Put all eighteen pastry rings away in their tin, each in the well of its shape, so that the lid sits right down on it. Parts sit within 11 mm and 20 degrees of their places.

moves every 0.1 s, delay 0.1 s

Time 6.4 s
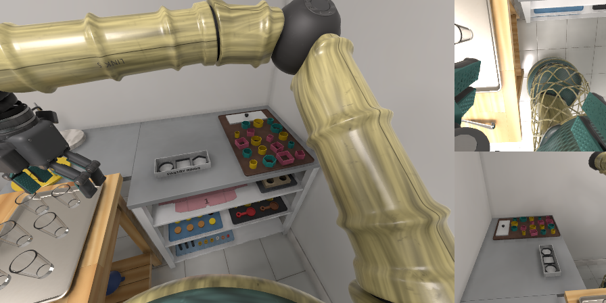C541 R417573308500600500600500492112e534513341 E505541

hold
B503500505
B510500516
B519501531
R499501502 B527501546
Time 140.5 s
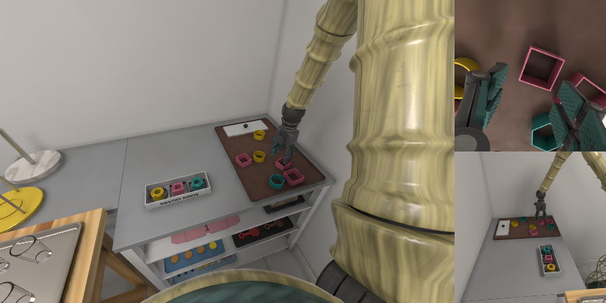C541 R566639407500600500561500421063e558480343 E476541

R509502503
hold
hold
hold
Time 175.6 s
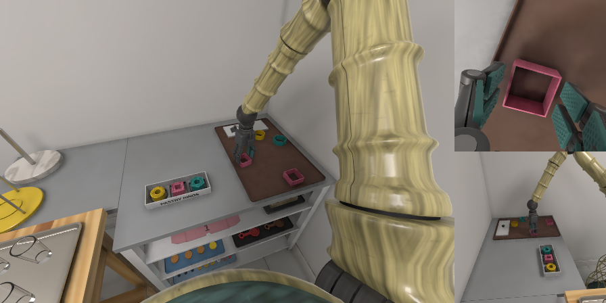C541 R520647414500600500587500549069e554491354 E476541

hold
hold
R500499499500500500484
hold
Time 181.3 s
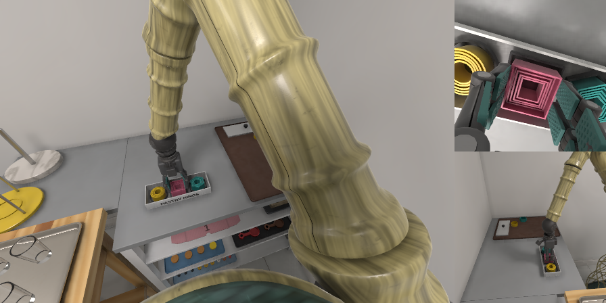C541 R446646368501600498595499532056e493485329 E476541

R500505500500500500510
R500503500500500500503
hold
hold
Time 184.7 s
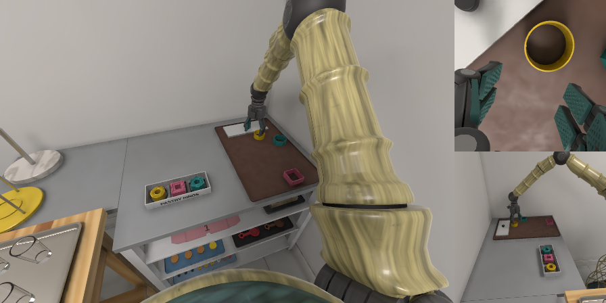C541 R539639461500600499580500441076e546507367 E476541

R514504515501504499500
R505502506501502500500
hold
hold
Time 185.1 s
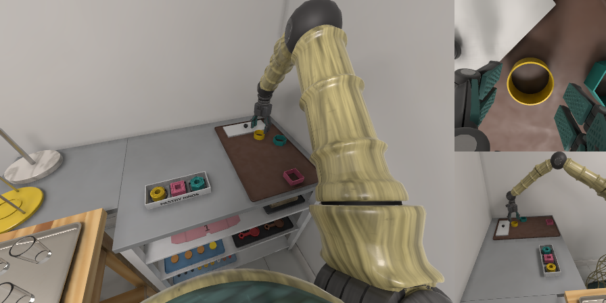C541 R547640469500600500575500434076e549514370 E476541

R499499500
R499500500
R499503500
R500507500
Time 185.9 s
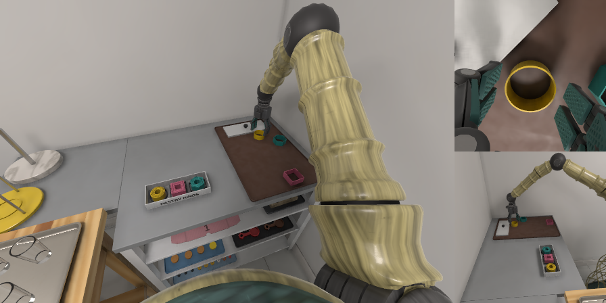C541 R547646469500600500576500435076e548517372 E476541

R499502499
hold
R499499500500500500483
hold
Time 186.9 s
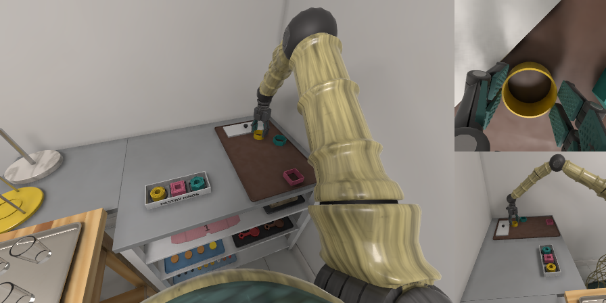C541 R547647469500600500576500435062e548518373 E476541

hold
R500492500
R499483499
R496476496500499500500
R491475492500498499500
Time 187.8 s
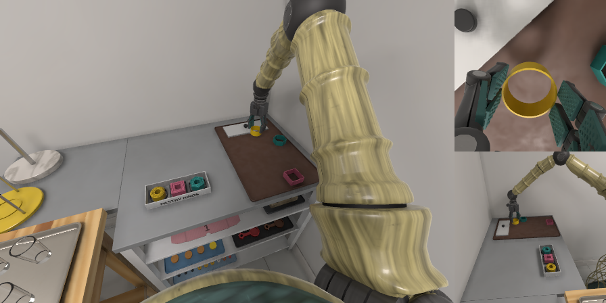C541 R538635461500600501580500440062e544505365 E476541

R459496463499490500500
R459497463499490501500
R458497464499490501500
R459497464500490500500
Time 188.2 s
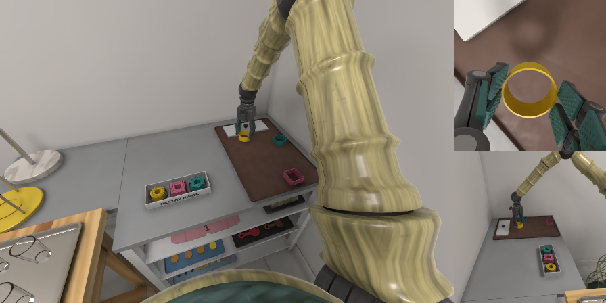C541 R518633443500600500589500455062e535493355 E476541

R459498464500490500500
R458498463499490500500
R459498464499490500500
R460499464500490500500
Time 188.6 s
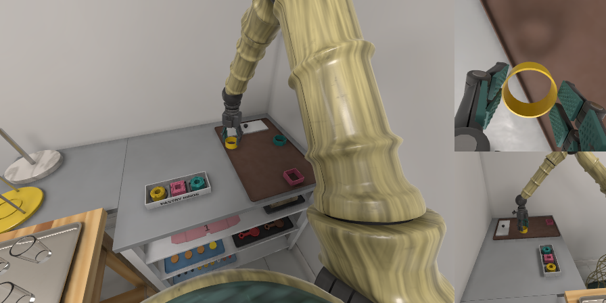C541 R500633427501600500595500469062e525487348 E476541

R459499464499490501500
R459500464499490501500
R460500464500490500500
R459500464500490500500e482493485
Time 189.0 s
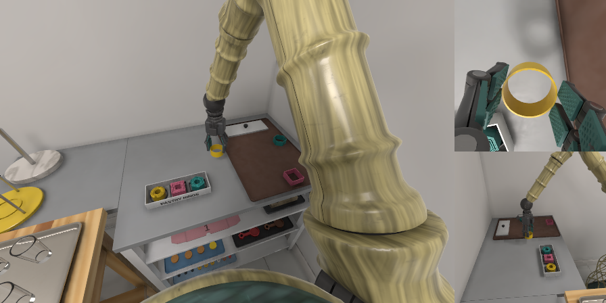C541 R484633413500600500598500483062e518484342 E476541

R458500464499489501500e484495487
R460501464499489501500e481496486
R460501464500490500500e479496485
R459501465500490500500e479497485
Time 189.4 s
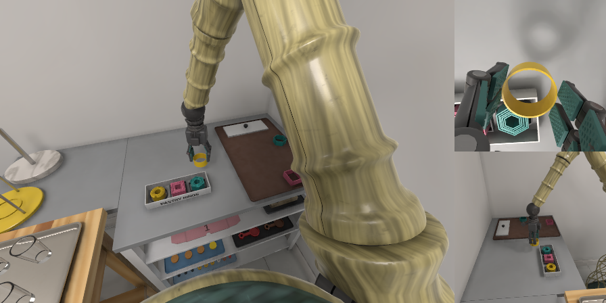C541 R466633397500600500600500499062e508481335 E476541

R458502464499490501500
R459502464499490501500
R460502464500490500500
R460504464500490500500
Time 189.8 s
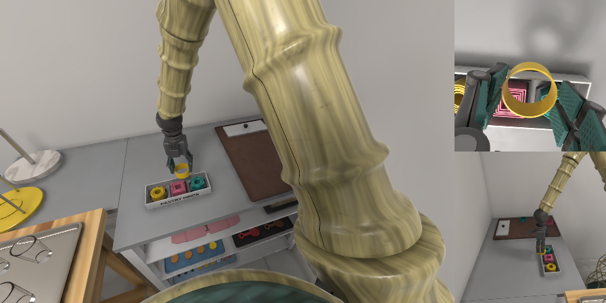C541 R446634378500600500599500516062e495481325 E476541

R461505466500491501500
R465506470499491501500
R474507478499493500500
R484506487500496500500
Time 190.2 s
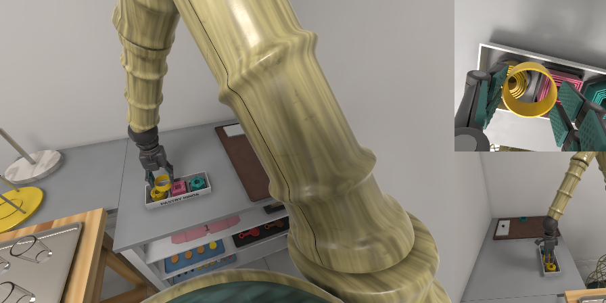C541 R431636365500600500596500529062e487482320 E476541

R493504494
hold
R501500500
hold
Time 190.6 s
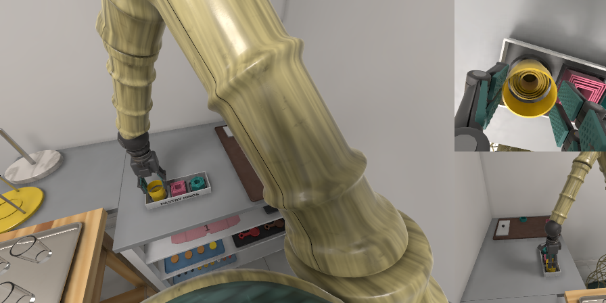C541 R427638362500600500595500532062e484483319 E476541

hold
R500501500
R499503500
R499504499
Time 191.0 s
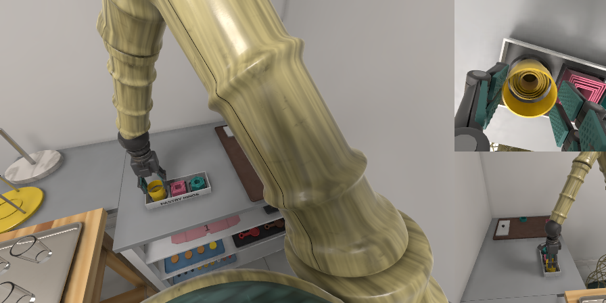C541 R427639362500600500595500532062e483484319 E476541

R500504499
R501504500
R500505500
R500505500
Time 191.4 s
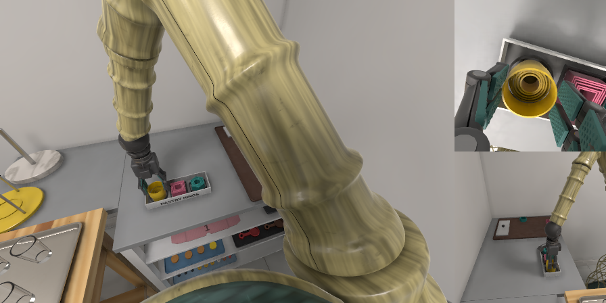C541 R427641362500600500595500532062e482485320 E476541

R500504500
R500504499
R500504499
R500504500
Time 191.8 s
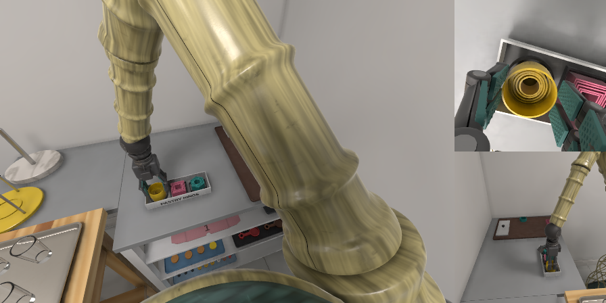C541 R427643361500600500595500532062e481486320 E476541

R499504500
R499504500
R500503500
R500503500
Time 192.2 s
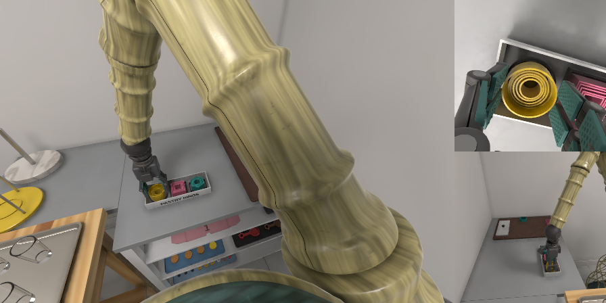C541 R426645361500600500595500532062e481487321 E476541

R500503500500500500510
R500502500500500500505
hold
hold
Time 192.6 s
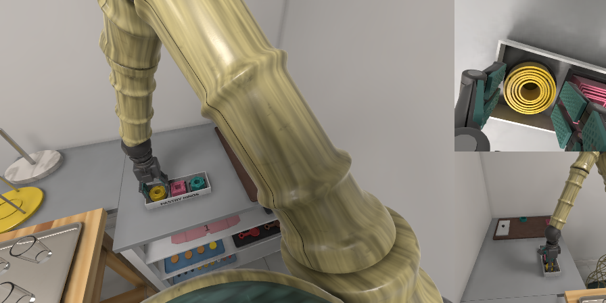C541 R426646362500600500595500532067e480488322 E476541

hold
hold
R500493499
R502486501
R513485507500503500500
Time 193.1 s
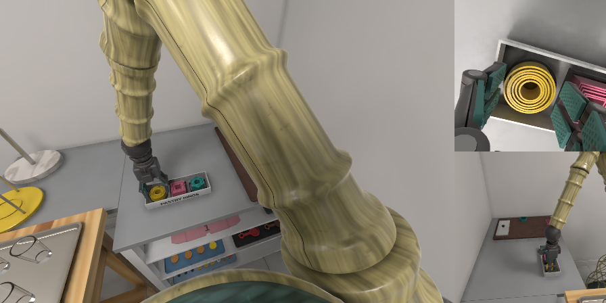C541 R427645361500600500595500532067e481487321 E476541

R526489515500506500509
R536492523500507500500
R542494527500509500500
R545496527500510500500
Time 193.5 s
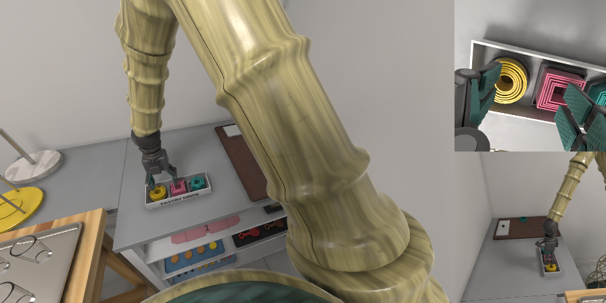C541 R439639369500600500597500523076e491482324 E476541

R544496527500510500500e529495516
R545497527500510500500
R545499528500509500500
R545499528500509499500
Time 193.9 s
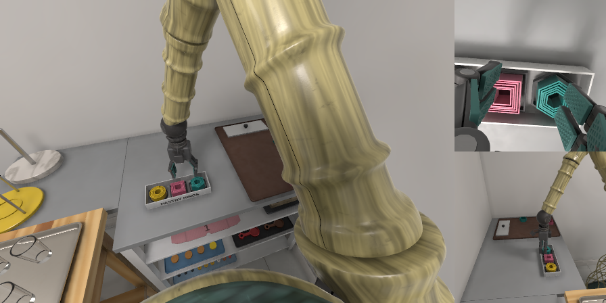C541 R459638382499600500600501508076e505480331 E476541

R545498528500510499500
R544498527500510499500
R544499528500510499500
R544500528501509500500
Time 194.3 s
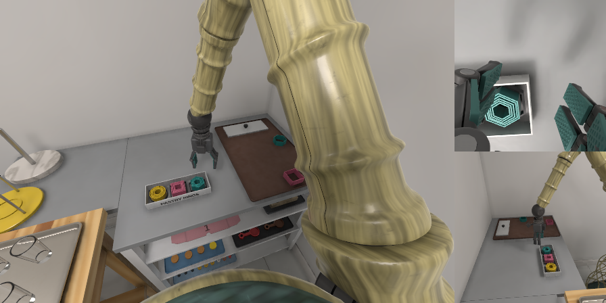C541 R477637393500600499600500495076e513480336 E476541

R545500528501509500500
R544500527500510499500
R544499528500510499500
R544500528500510499500e526506512
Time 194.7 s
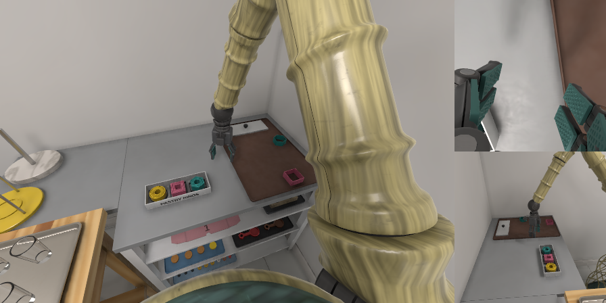C541 R499637407500600500598500479076e527482343 E476541

R545500528501510499500
R545501528501509500500
R544501527500509500500
R544501527500510499500
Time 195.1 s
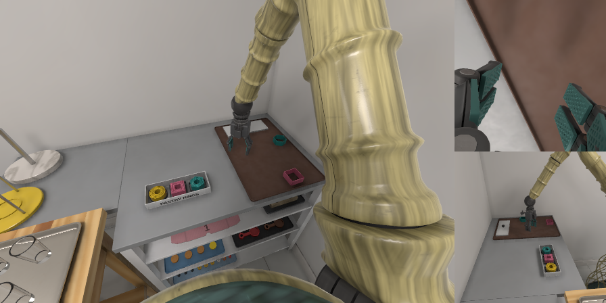C541 R519637420499600500593501464076e539485349 E476541

R544500528500510499500
R544500528501509499500
R545501528501510500500
R544502528500510500500
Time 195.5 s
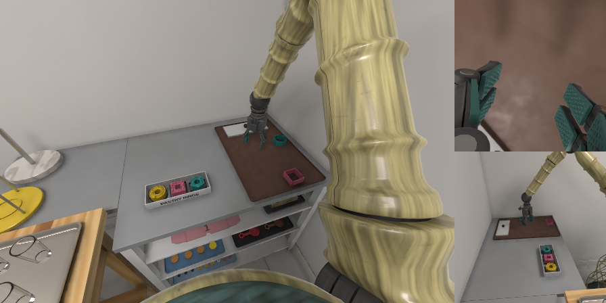C541 R539637433500600500587500451076e549490354 E476541

R545502529500510499500
R544502528501509499500e522516513
R544502527501509499500
R542503526501509500500
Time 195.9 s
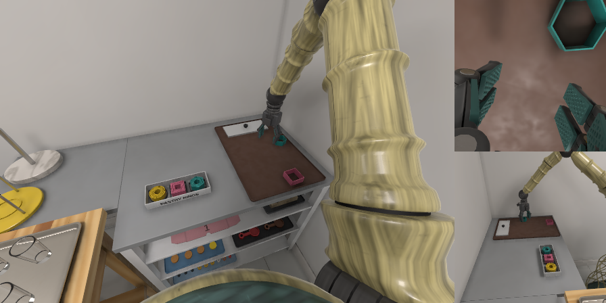C541 R557638444500600500580500440076e557496358 E476541

R538504524500509500500
R528504518500506499500
R517503510501503499500
R507500504501502500500
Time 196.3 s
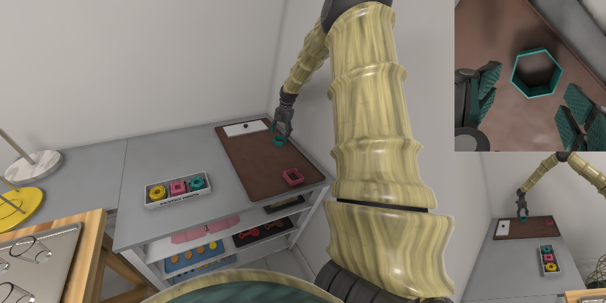C541 R573640454500600499572500431076e563504363 E476541

hold
hold
hold
hold
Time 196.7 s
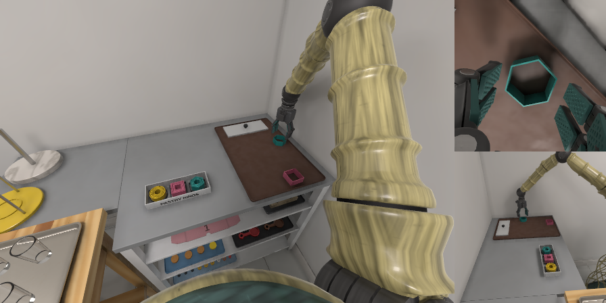C541 R575640456499600500571500429076e565505364 E476541

hold
hold
R499499499
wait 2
R500503500
R500508500
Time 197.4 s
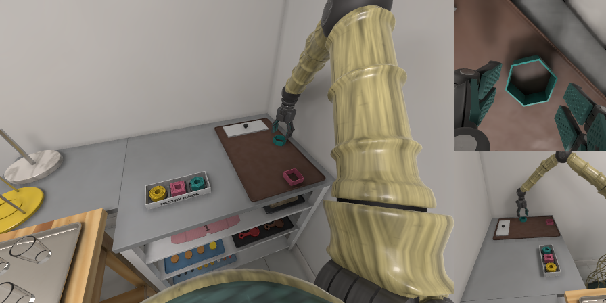C541 R575640456500600500571500429076e565505364 E476541

R500512500
R500513500
R500511500
R499506500
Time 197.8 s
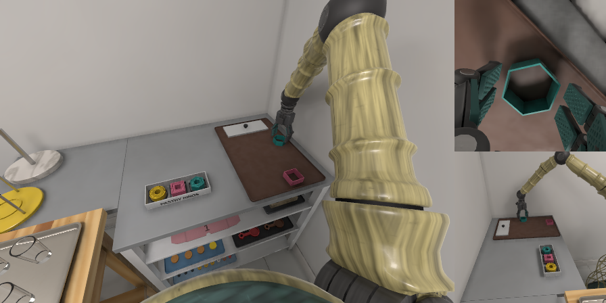C541 R575646456500600500571500429076e565508366 E476541

R499502499500501500500
hold
hold
R500499500500500500483
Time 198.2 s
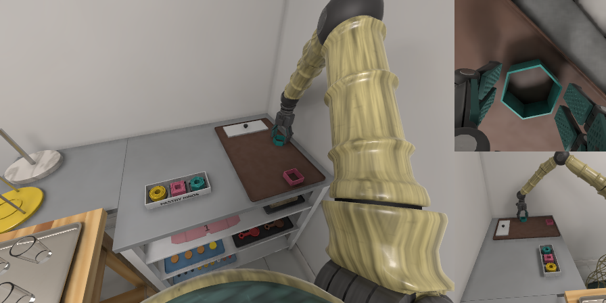C541 R575647456500600500570500429076e565509367 E476541

hold
hold
R499500499
hold
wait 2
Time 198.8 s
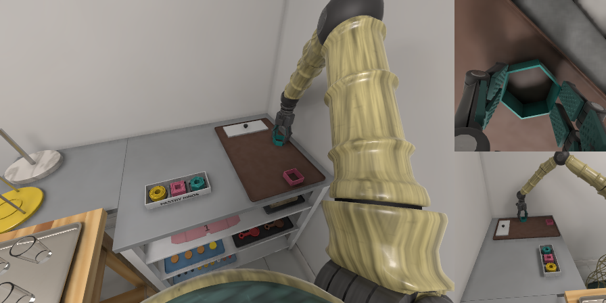C541 R575647456500600500570500429064e565509367 E476541

hold
R500492500
R499484499
R496476497500499499500
R491473493500497499500
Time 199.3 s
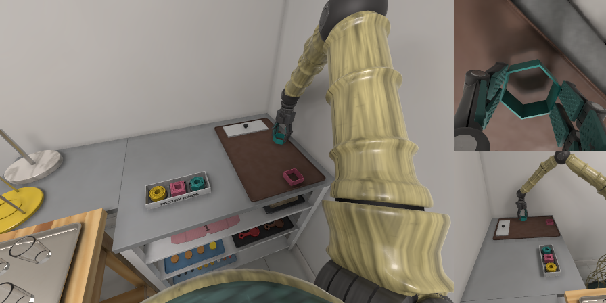C541 R575643456500600500570500429064e565507365 E476541

R478479483500493500500
R465487474500490500500
R459491470500488500500
R456493468499488500500e487479483
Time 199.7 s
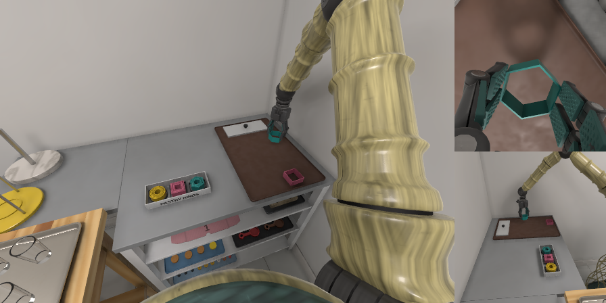C541 R561634446500600501580500440064e558495357 E476541

R455495467499488501500e487480484
R457496468500487501500e484482485
R456497467500487500500e483483485
R456497467499487500500e483486486
